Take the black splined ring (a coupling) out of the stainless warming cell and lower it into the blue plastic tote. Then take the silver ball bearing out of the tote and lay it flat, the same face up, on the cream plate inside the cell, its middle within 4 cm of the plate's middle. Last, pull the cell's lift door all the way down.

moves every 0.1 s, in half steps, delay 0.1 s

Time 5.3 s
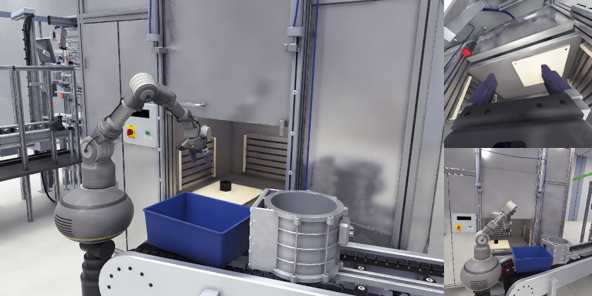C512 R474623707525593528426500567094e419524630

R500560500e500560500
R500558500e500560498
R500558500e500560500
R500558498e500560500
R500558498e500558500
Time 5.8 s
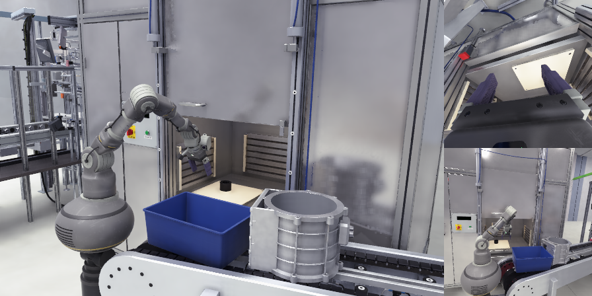C512 R474635707525593528426500567094e419536630

R500558500e500558500
R500556500e500558500
R500556500e500558500
R500550500e498556498
R500542500e495554495
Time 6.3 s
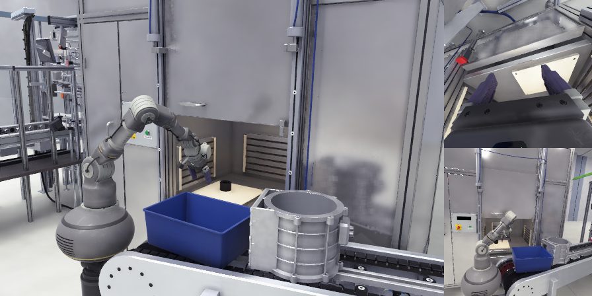C512 R474646707525593528426500567094e419549630

R500532500e495542497
Re497526497
hold
hold
hold
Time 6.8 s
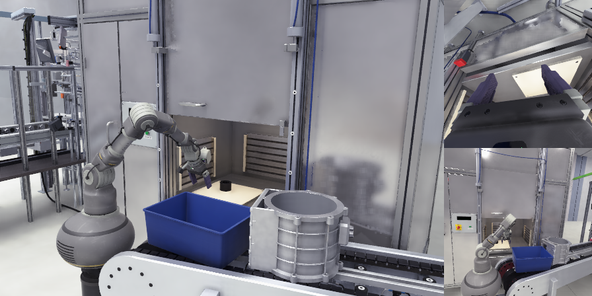C512 R475650707525593528426500567094e419554629

R502508520502500498500
R507512541505500495500
R514520575509500492500
R519526600512500489500e534514574
R524530622516500486500e540520592
R527534635517500484500
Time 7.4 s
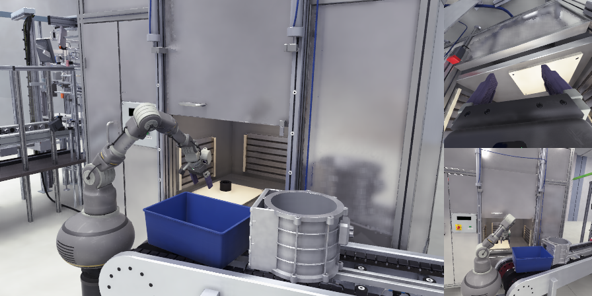C512 R476653715528591531426500567094e422555636

R528534641517500484500
R527534646517500484500
R527534646517500484500e520528631
R527534648519500484500e516534632
R527534648519500482500e515544626
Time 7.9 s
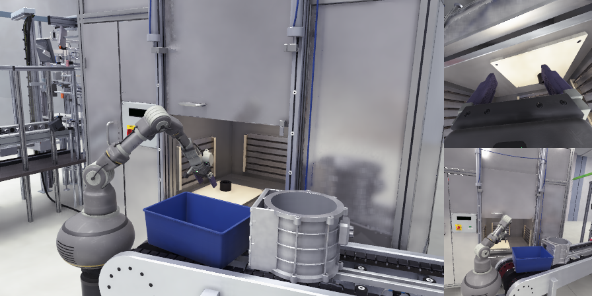C512 R482659741536584540426500567094e429560657

R527534648519500482500
R527534648519500482500
R527532648519500484500
R529532647519500484500
R529532643519500484500
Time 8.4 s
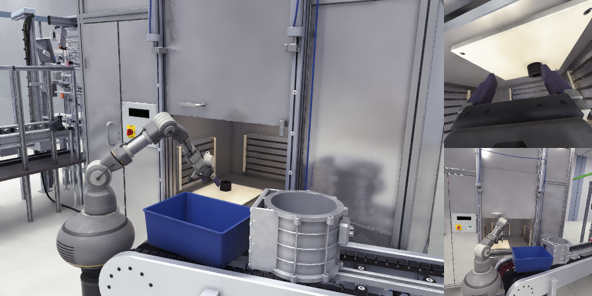C512 R488667771545574550426500567094e434574682

R527530635517500484500
R524528622517500484500
R521522598514500487500
R515516572510500490500
R510508545
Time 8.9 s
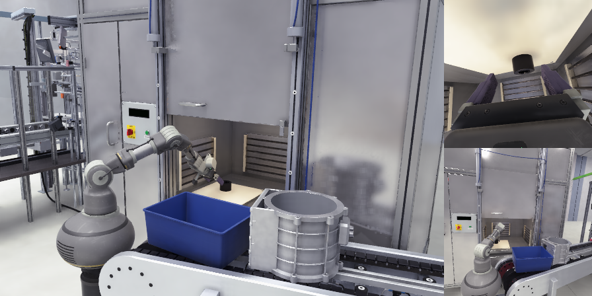C512 R492672793550566556425500567094e437588693

hold
hold
hold
R500500500502500500500
hold
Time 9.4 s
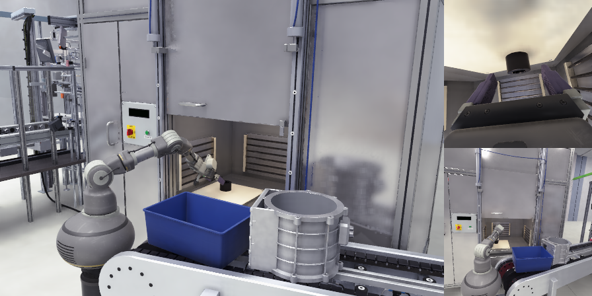C512 R493673798552563558425500567094e437593696

hold
hold
hold
R516506515
R531514530
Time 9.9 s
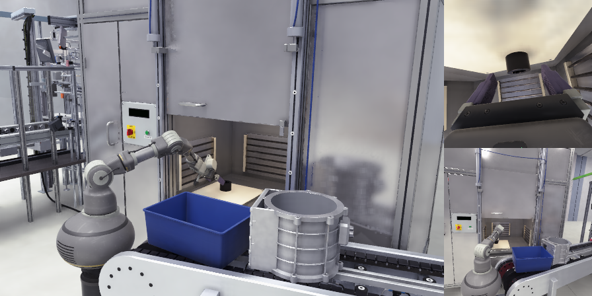C512 R493673798552562558425500567094e437593696

R550526551
R559532565
R562536569
R557538566
R548538551
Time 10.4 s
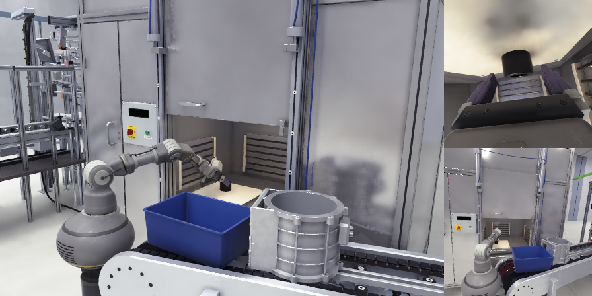C512 R502679808552563558425500567094e435605705

R537534537502502498460
R525526521502502498460
R517516511502502498460
hold
R504502501500500500460
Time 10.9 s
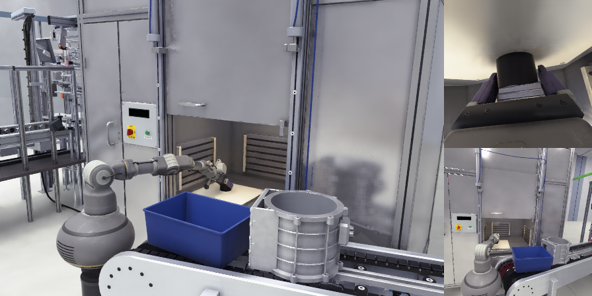C512 R508684814552562558426500567074e431626713

R502502502500500500490
R502502502500500500490
R500502500500500500490
hold
hold
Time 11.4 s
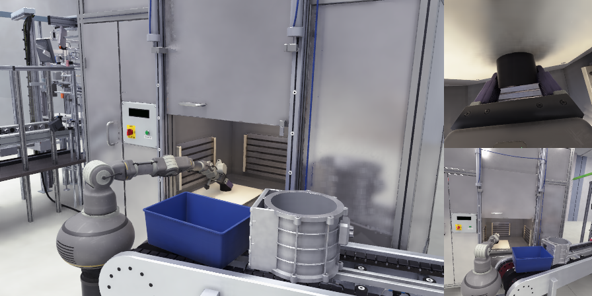C512 R508684814552562558426500567074e430627713

hold
R500502500
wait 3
R499466486500504500500
R499432465500510500500
R499404427500518500500e536332439
